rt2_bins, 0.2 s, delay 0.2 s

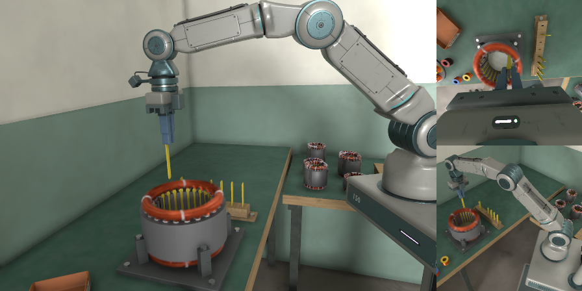R 688 -92 283, 1 0 -100, -44 -90 0, 9. Base. Camera 650 639 459, -12 -96 -27, -99 13 -4

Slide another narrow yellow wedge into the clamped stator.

0 133 136 120 128 128 128 255 128 128 128
